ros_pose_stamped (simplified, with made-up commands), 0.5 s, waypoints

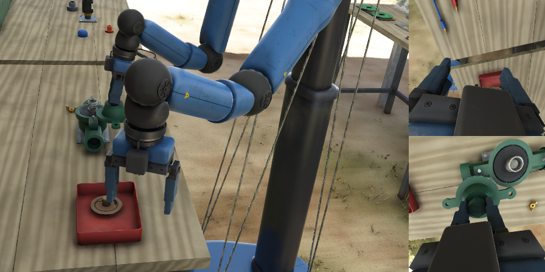R 470 -160 175, 19 -4 -98, -25 -97 -1, 33. L 628 458 269, 3 1 -100, 78 -62 1, 94. Camera 910 1146 810, -44 -76 -48, -89 45 9
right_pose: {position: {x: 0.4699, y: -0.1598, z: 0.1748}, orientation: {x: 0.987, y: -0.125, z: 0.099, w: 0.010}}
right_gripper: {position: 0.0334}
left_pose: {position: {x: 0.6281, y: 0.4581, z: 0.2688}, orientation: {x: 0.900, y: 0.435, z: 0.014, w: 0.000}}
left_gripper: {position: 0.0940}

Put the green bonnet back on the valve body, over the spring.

right_pose: {position: {x: 0.5022, y: -0.2504, z: 0.1948}, orientation: {x: 0.987, y: -0.128, z: 0.101, w: 0.014}}
right_gripper: {position: 0.0235}
left_pose: {position: {x: 0.6275, y: 0.4564, z: 0.2695}, orientation: {x: 0.900, y: 0.435, z: 0.015, w: 0.000}}
